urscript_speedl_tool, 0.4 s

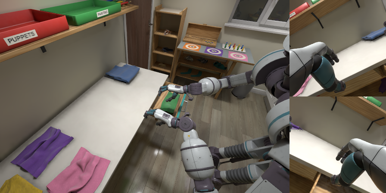R 182 743 796, -50 86 9, -79 -50 36, 56, tips 21 20 153, 30 96 155, 6 97 155. L 82 741 569, -44 84 32, 77 53 -34, 72, tips 21 -12 153, 30 -105 155, 6 -104 154. Base. Camera 1649, 3 68 73, 100 -4 0

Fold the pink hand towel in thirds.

speedl(in_tool([0.000, 0.000, 0.000, 0.00, 0.00, 0.00]), a=5) # right
rq_move(134) # right
set_thumb([0.000, 0.000, 0.000]) # right
set_index([0.000, 0.000, 0.000]) # right
set_middle([0.000, 0.000, 0.000]) # right
speedl(in_tool([0.000, 0.000, 0.000, 0.00, 0.00, 0.00]), a=5) # left
rq_move(100) # left
set_thumb([0.000, 0.000, 0.000]) # left
set_index([0.000, 0.000, 0.000]) # left
set_middle([0.000, 0.000, 0.000]) # left
set_base([0.014, 0.175, -0.001])
